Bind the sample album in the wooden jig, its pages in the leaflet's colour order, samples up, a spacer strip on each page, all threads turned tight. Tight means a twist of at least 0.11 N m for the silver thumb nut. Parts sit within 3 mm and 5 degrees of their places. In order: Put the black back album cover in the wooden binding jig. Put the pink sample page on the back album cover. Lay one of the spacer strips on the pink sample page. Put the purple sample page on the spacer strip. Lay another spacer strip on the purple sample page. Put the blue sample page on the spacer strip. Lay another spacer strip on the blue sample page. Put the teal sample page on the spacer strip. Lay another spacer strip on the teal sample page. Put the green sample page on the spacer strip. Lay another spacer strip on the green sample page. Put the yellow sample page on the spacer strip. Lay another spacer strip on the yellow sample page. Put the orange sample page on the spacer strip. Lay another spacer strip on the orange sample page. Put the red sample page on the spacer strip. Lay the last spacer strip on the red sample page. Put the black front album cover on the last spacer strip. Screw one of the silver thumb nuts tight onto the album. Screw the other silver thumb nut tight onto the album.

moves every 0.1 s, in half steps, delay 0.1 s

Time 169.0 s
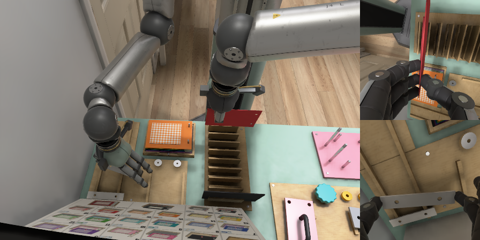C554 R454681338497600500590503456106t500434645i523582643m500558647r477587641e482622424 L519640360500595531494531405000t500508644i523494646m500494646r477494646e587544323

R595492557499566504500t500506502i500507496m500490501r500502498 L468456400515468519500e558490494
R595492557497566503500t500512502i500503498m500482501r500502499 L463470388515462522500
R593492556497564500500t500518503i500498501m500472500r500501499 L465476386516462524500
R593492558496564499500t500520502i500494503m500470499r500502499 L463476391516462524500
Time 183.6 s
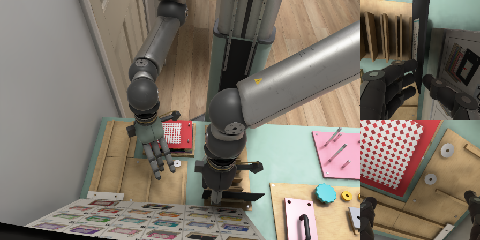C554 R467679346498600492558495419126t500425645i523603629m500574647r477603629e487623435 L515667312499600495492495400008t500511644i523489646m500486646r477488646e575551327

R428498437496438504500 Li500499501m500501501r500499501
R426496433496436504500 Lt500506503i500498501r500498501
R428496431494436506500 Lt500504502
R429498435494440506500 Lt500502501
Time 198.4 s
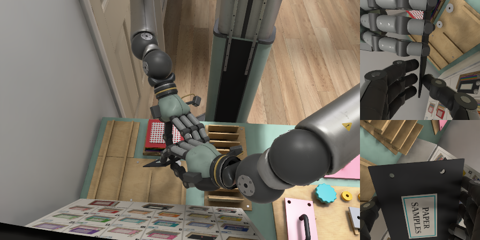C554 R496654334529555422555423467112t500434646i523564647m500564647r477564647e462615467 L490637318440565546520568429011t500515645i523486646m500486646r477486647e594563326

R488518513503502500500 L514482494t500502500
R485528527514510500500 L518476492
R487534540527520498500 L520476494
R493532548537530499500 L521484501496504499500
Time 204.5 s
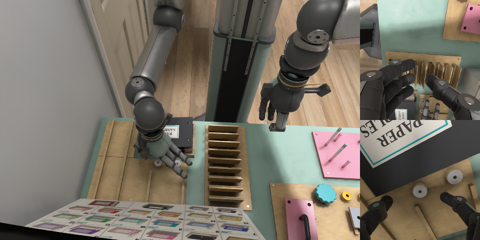C554 R475687345500600500592500460065t500452645i523600632m500535647r477602630e486623432 L554643349500600500493500400015t500517645i523484647m500485647r477484647e615542323

Rt500509500m500495500
Rt500509500
Rt500510500
Rt500501500m500497500
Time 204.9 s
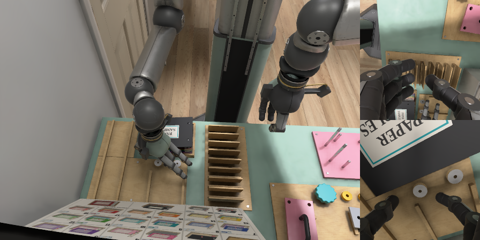C554 R475687345500600500592500460051t500462645i523600632m500530647r477602630e486623432 L554643349500600500493500400015t500517645i523484647m500485647r477484647e615542323

Rt500504499i500501499m500492498r500499501 L500498503
Rt500502500i500503497m500500499r500500499
Rt500505500m500502500
Rt500501500m500502500
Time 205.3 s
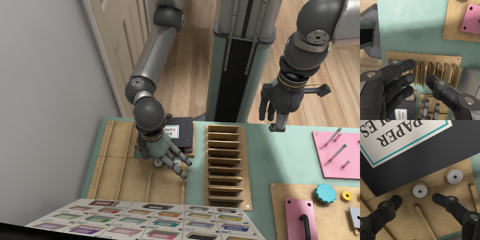C554 R475687345500600500592500460045t500465645i523599632m500528646r477600631e486623432 L554643349500600500493500400015t500517645i523484647m500485647r477484647e615542323

Rt500504499i500502498m500495499r500501499
Rt500502500i500504497m500501500r500504497
hold
Rm500504501
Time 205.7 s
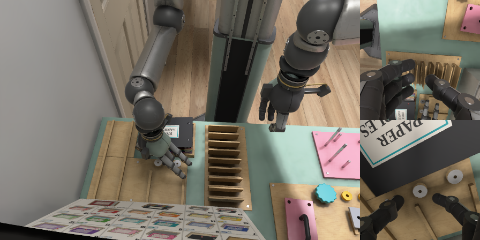C554 R475687345500600500592500460042t500468645i523601631m500528646r477601631e486623432 L554643349500600500493500400015t500517645i523484647m500485647r477484647e615542323

R501504501t500502500m500498500
R503516503501500499500t500505500m500493500
R503524506t500508500m500489500
R502520504t500511500m500489500
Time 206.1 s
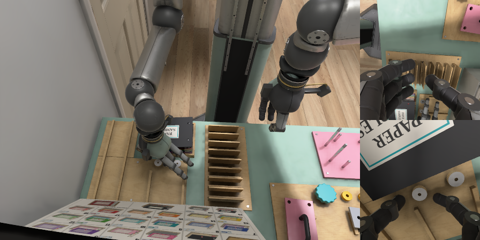C554 R476691345500600500592500460035t500471645i523603629m500524646r477603629e484623432 L554643349500600500493500400015t500517645i523484647m500485647r477484647e615542323

R500514503t500512500m500496500
Rt500505500m500496500
Rt500505500m500497500
Rt500501499i500499501m500495499r500499501
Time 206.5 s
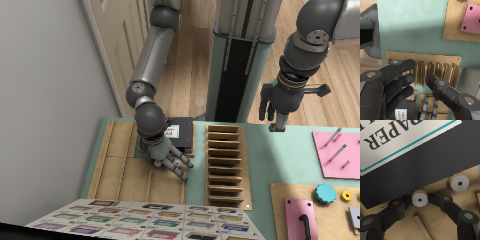C554 R476692345500600500592500460021t500479645i523603629m500518647r477603629e483623432 L554643349500600500493500400015t500517645i523484647m500485647r477484647e615542323

Rt500505498i500496503m500490497r500497503
Rt500507497i500494505m500486495r500494505
Ri500494505m500487495r500493506
Rt500509497i500494505m500487495r500493505
Ri500494505r500494505
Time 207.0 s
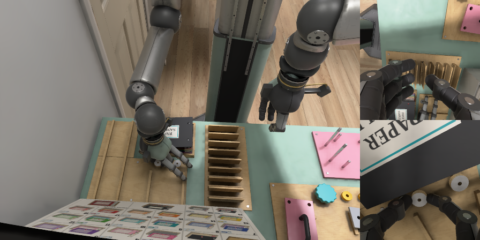C554 R476692345500600500592500460019t500479645i523597634m500517646r477597634e483623432 L554643349500600500493500400015t500517645i523484647m500485647r477484647e615542323

Ri500493505r500493505
Ri500493505r500493504
hold
Ri500495503r500495503e506502503
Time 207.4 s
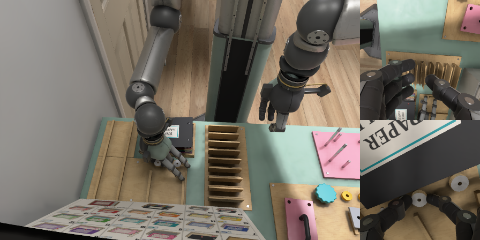C554 R476692345500600500592500460019t500480645i523590639m500516646r477588640e483623432 L554643349500600500493500400015t500517645i523484647m500485647r477484647e615542323

Ri500497502r500493504
Re509502505
Ri500498501
Ri500499500e507500504
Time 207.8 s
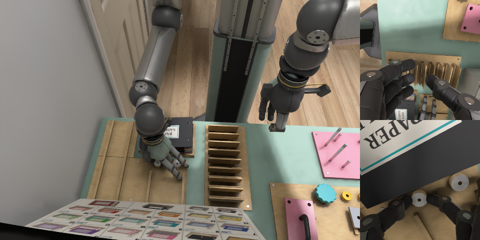C554 R476693345501600501592500460019t500480645i523586642m500516646r477582644e485623433 L554643349500600500493500400015t500517645i523484647m500485647r477484647e615542323

hold
Ri500499501r500499500
Ri500496502e504500498
R499486501500494500500i500497502r500499500
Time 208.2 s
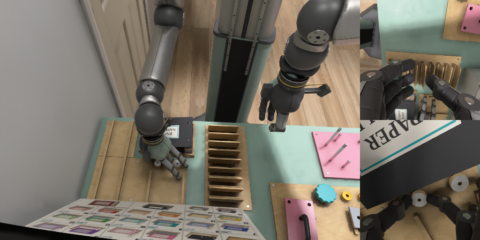C554 R476692345501600500592500460019t500480645i523586642m500516646r477580644e486623434 L554643349500600500493500400015t500517645i523484647m500485647r477484647e615542323

R500466503500486500500i500501499r500498501
R503436503499464501500i500501499
R509412505499440501500e503500503
R537422525501430501500e510500518
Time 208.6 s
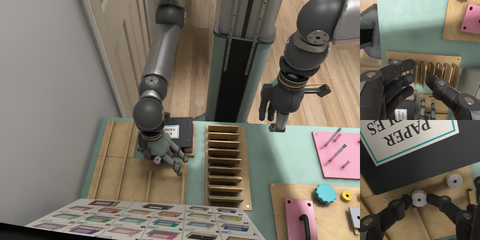C554 R476682345500600500598500480019t500480645i523583643m500516646r477578645e487623436 L554643349500600500493500400015t500517645i523484647m500485647r477484647e615542323

R575446546501426501500i500497501e518500536
R592470554501426501500e521500545
R590484553503428500500i500497501e517500541
R569492541501442499500i500497501
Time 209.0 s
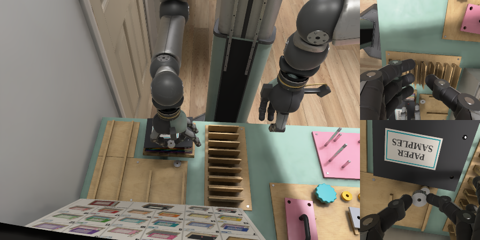C554 R492672355499600500594501535019t500480645i523580644m500516646r477578645e491623445 L554643349500600500493500400015t500517645i523484647m500485647r477484647e615542323

R543496527501456499500
R519498512501476499500
hold
R500500503
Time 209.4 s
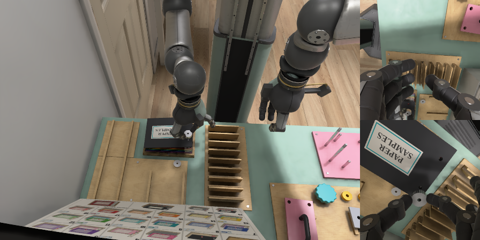C554 R500671359500600501580500559019t500480645i523578645m500516646r477578645e492623447 L554643349500600500493500400015t500517645i523484647m500485647r477484647e615542323

hold
hold
hold
R502514504497500503500
R502528507496500504500
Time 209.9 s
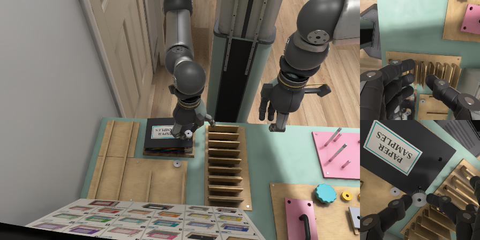C554 R500671359500600501581500559019t500480645i523578645m500516646r477578645e491623448 L554643349500600500493500400015t500517645i523484647m500485647r477484647e615542323

R500530506
R500526503497500500500
R500518500
R500512503
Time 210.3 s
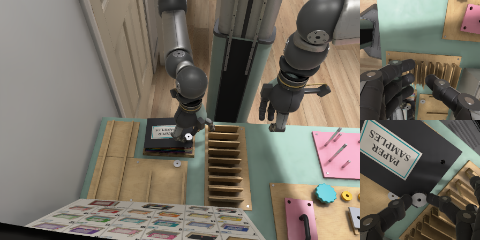C554 R500678360498600499581502559019t500480645i523578645m500516646r477578645e487623449 L554643349500600500493500400015t500517645i523484647m500485647r477484647e615542323

R500508503
R500508503
hold
hold
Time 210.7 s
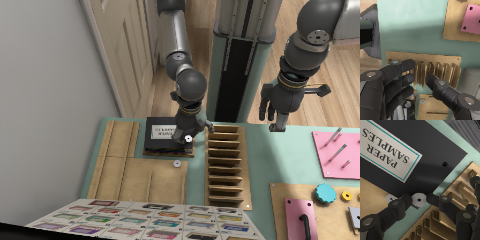C554 R500680360498600499581502559019t500480645i523578645m500516646r477578645e487623449 L554643349500600500493500400015t500517645i523484647m500485647r477484647e615542323

hold
R500500500499546499500
R500500500499592499500m500486495
R500500500499610499500
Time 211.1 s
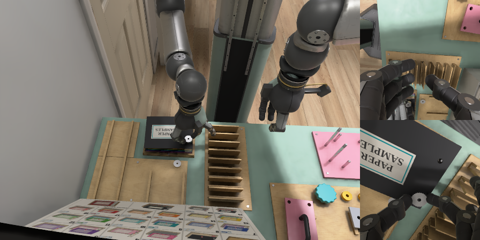C554 R500680360498600499596502528019t500480645i523578645m500516646r477578645e485623449 L554643349500600500493500400015t500517645i523484647m500485647r477484647e615542323

R500500500499608499500
R500500500497608497500
R499500501497606497500
R499500501499610499500
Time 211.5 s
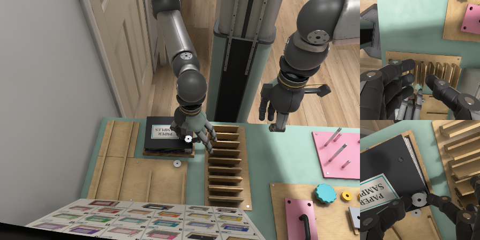C554 R500680360498600499586501449019t500480645i523578645m500516646r477578645e482623449 L554643349500600500493500400015t500517645i523484647m500485647r477484647e615542323

R500500500499610499500
R499500501496606499500
R499500501496610499500
R499500501499610499500
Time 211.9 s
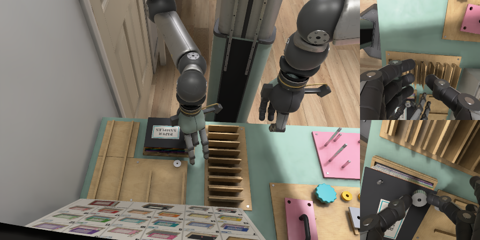C554 R500680359498600498518499402019t500480645i523578645m500516646r477578645e478623446 L554643349500600500493500400015t500517645i523484647m500485647r477484647e615542323

R499500501499608499500
R500500503497610497500e487498473
R500500503497608497500
R500500503499608499500
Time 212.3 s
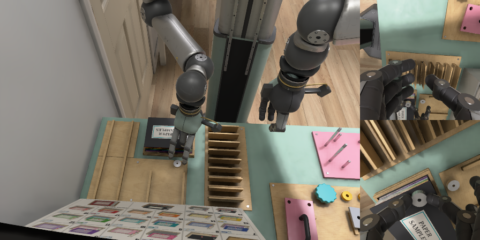C554 R500680359498600499440498420019t500480644i523578645m500517646r477578645e475622441 L554643349500600500493500400015t500517645i523484647m500485647r477484647e615542323

R500500503499608499500
R500500503497608497500
R500500503497610497500e494498480
R500500503499610499500e497500489
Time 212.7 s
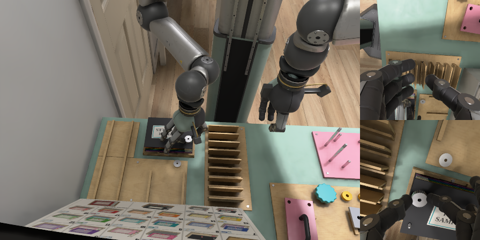C554 R500680359498600498400498491019t500480644i523578645m500517646r477578645e472622436 L554643349500600500493500400015t500517645i523484647m500485647r477484647e615542323

R500500503499608499500e500500497
R500500503499608499500e501500499
R500500503497610497500e504500498
R502500504497610497500e504500498
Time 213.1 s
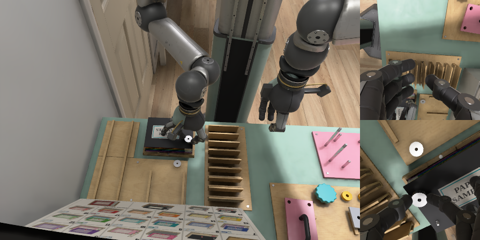C554 R500680360498600499426499567019t500480644i523578645m500517646r477578645e472622436 L554643349500600500493500400015t500517645i523484647m500485647r477484647e615542323

R502500504499610499500e504500498
R500500503499610499500e503500497
R501500501497606497500e501502496
R501500501497588497500e501502493
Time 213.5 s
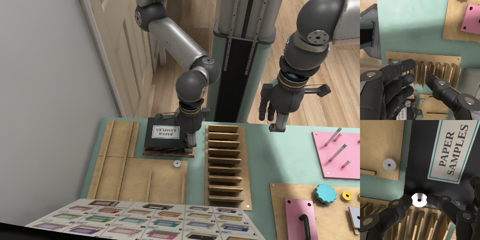C554 R500680360498600499500501600019t500480644i523578645m500517646r477578645e472622435 L554643349500600500493500400015t500517645i523484647m500485647r477484647e615542323

R501500501499568499500
R501500501500540500500
hold
R500500503500502500500
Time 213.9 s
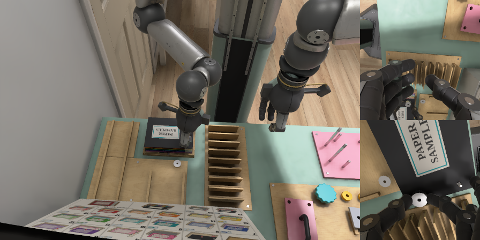C554 R500680360498600499532502595019t500480644i523578645m500517646r477578645e470622433 L554643349500600500493500400015t500517645i523484647m500485647r477484647e615542323

hold
Rt500507498m500489496
Rt500502500m500496499
R501498501t500499500m500501500
hold
R500500500500490500500t500499499m500501500
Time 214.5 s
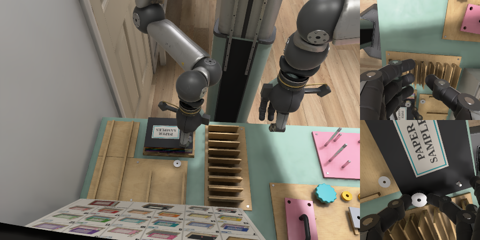C554 R500680360498600499533502595021t500478645i523578645m500518646r477578645e470622433 L554643349500600500493500400015t500517645i523484647m500485647r477484647e615542323

R499502501501452499500m500501500
R499504501503412497500t500497500m500503500
R499502501501394499500t500496500m500504500
R499500501500390500500
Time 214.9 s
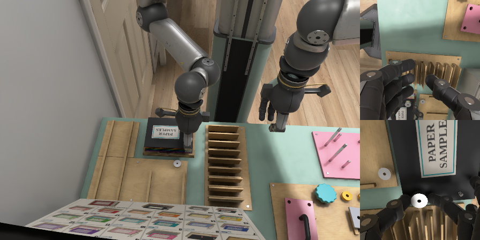C554 R500681360500600500488500599025t500477644i523578645m500520646r477578645e475623438 L554643349500600500493500400015t500517645i523484647m500485647r477484647e615542323

R499498501500386500500t500498500i500510495m500503500r500510495
R499498499500390500500i500514492m500502500r500514492
R500498500499390501500i500518490r500517489
R500498500497390500500i500516489r500516489
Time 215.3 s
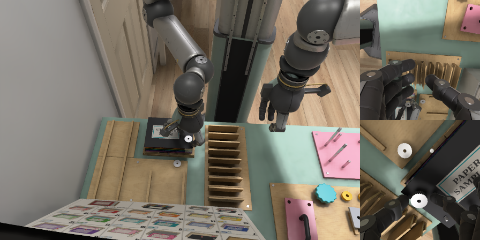C554 R499681359500600501417499555031t500474644i523587640m500523647r477587641e478623443 L554643349500600500493500400015t500517645i523484647m500485647r477484647e615542323

R500498500500390500500r500512491
R501498501500392500500i500505495
R501500501500392500500i500503498r500503497
R500500503500390500500i500502498r500503497
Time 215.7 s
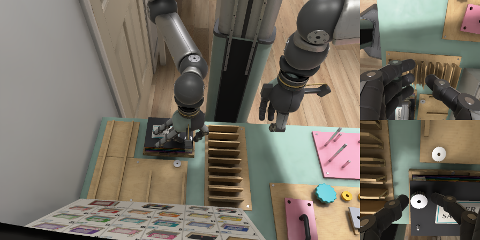C554 R500681359500600500403500475031t500474645i523597634m500524647r477599632e481623446 L554643349500600500493500400015t500517645i523484647m500485647r477484647e615542323

R500498503500390500500i500503497
R500498500499392499500i500504497
R501500501500392500500
R503500503500392500500
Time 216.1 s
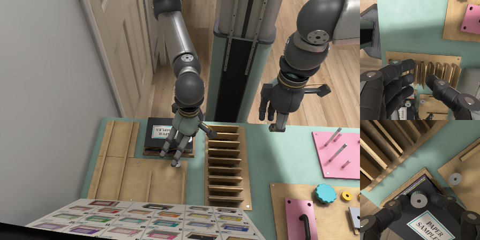C554 R500681359500600500455500411031t500474645i523601631m500524647r477599632e485623448 L554643349500600500493500400015t500517645i523484647m500485647r477484647e615542323

R501498501500390500500
R500498503500390500500
R500498503500390500500
R500500503500392500500
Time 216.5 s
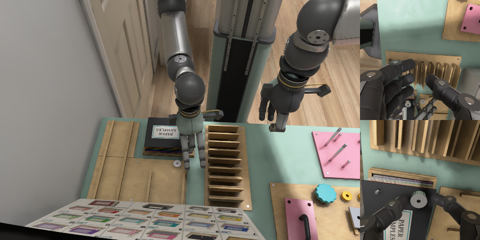C554 R500681359500600500537500407031t500474645i523602629m500524647r477599632e489623448 L554643349500600500493500400015t500517645i523484647m500485647r477484647e615542323

R500500503500390500500
R500500503500388500500
R500498503500390500500
R500498503500390500500e525498480
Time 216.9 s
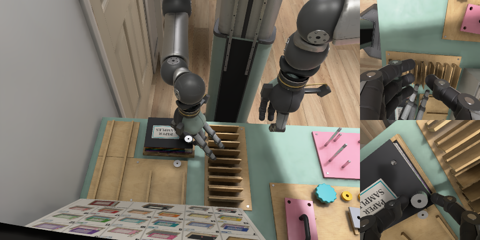C554 R500681360500600500594500466031t500474645i523602629m500524647r477599632e493623447 L554643349500600500493500400015t500517645i523484647m500485647r477484647e615542323

R500498503500390500500
R499498501499390501500
R499500501499392501500
R497500503501392501500
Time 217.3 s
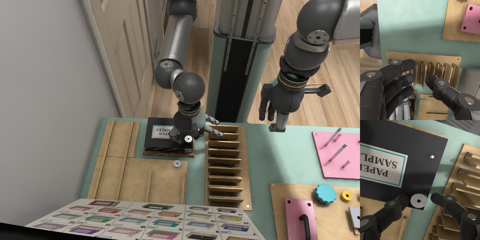C554 R500681360500600499588500548031t500474645i523602629m500524647r477599632e498623443 L554643349500600500493500400015t500517645i523484647m500485647r477484647e615542323

R500498503501388501500e518498481
R499498501500394500500e506500494
R499498501500408500500
R499500501500430500500e501500493
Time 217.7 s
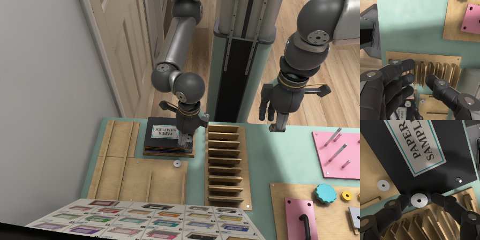C554 R500681360500600500525500597032t500474645i523602629m500524646r477599632e501622440 L554643349500600500493500400015t500517645i523484647m500485647r477484647e615542323

R499500501500460500500
R500498503
hold
hold
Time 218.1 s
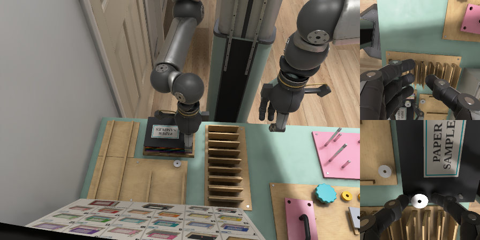C554 R500681360500600500501500600031t500474645i523602629m500524646r477599632e501622440 L554643349500600500493500400015t500517645i523484647m500485647r477484647e615542323

hold
hold
R499498501500506500500t500501500m500499500r500503497
R499498501500510500500t500504500m500495500
R499498501500512500500
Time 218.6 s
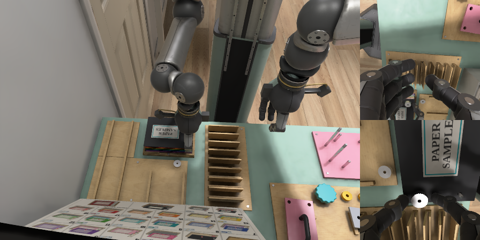C554 R500681360500600500504500600030t500475644i523602629m500523646r477599632e501622440 L554643349500600500493500400015t500517645i523484647m500485647r477484647e615542323

R499498501499510501500t500504500
R500498503499510501500t500504500m500495500
R500500503500510500500t500504500m500495500
R501500501500512500500t500499500m500499500
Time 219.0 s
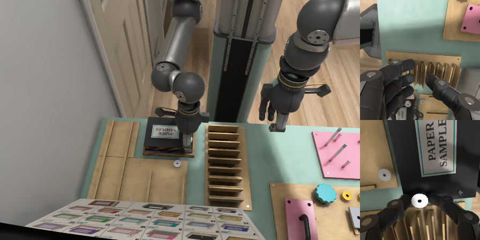C554 R500681360500600500513500599022t500479645i523602629m500518647r477599632e500622441 L554643349500600500493500400015t500517645i523484647m500485647r477484647e615542323

R500498500500522500500t500503499i500499501m500495498r500503497
R500498503499556499500t500506498i500495504m500489496r500500499
R501500501499592499500t500509497i500494505m500485494r500496503
R501500501500606500500i500494505r500495504
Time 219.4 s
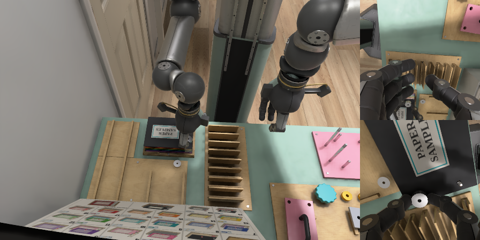C554 R500681360500600500552500585020t500480644i523599632m500517646r477596635e497623443 L554643349500600500493500400015t500517645i523484647m500485647r477484647e615542323

R500498500500608500500t500509497i500494505m500486495r500495503
R500498500499608499500i500494505r500497502
R500498500499608499500i500493505
R500498500499608499500i500494504r500501500
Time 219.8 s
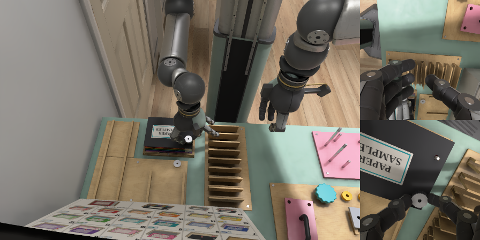C554 R500681360500600500598500519019t500480644i523592638m500517646r477587641e493623447 L554643349500600500493500400015t500517645i523484647m500485647r477484647e615542323

R500498500500610500500
R500498500500610500500i500496502
R500498500499608499500i500496502r500500499
R500500500499608499500i500496502r500498501
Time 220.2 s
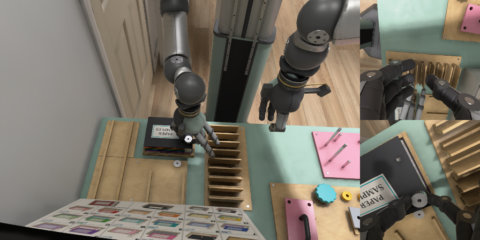C554 R500681359500600500580500440019t500480644i523586641m500517646r477588640e489623449 L554643349500600500493500400015t500517645i523484647m500485647r477484647e615542323

R500498500500610500500i500495503r500496502
R499498499500610500500i500495502r500494503
R499500499500610500500
R499498501500610500500m500487495r500495502
